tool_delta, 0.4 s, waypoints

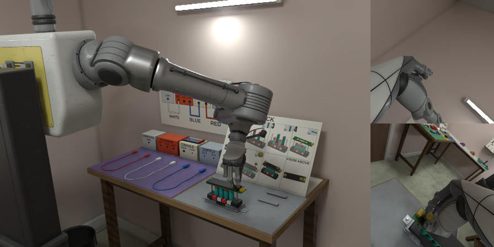R 156 558 1166, 0 100 0, -46 0 -89, 15, tips 16 34 135, 26 65 136, 6 66 136, -11 43 71. L -431 54 1621, 92 -17 36, 39 36 -84, 104, tips 9 10 133, 25 -112 135, 7 -113 135, -11 -113 131. Base. Camera 662, -2 27 96, 100 6 0

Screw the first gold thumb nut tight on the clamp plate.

R501500501500500557485t501510497i498492498m500496498r500500496 L500500501 B500500500
